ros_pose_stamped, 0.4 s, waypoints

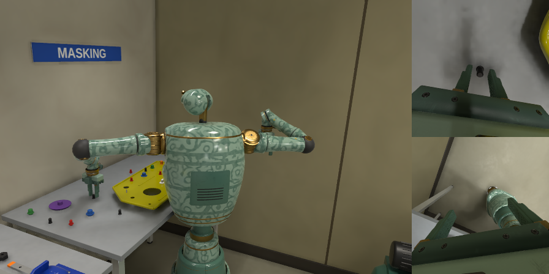R 284 -428 242, -1 0 -100, -98 -18 1, 110. L 264 559 23, 0 0 -100, -58 -81 0, 34. Base. Camera -1403 291 794, 95 -20 -26, -20 -98 3
right_pose: {position: {x: 0.2840, y: -0.4284, z: 0.2417}, orientation: {x: 0.767, y: -0.641, z: -0.003, w: 0.006}}
right_gripper: {position: 0.1100}
left_pose: {position: {x: 0.2636, y: 0.5591, z: 0.0235}, orientation: {x: -0.952, y: 0.306, z: 0.002, w: 0.001}}
left_gripper: {position: 0.0338}
base: {forward: 0.0000, left: 0.0000, turn_left: 0.000}

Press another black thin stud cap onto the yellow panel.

right_pose: {position: {x: 0.2841, y: -0.4286, z: 0.2420}, orientation: {x: 0.770, y: -0.638, z: -0.003, w: 0.005}}
left_pose: {position: {x: 0.2636, y: 0.5591, z: 0.0238}, orientation: {x: -0.952, y: 0.306, z: 0.002, w: -0.005}}
left_gripper: {position: 0.0000}
base: {forward: -0.0005, left: 0.0003, turn_left: 0.000}
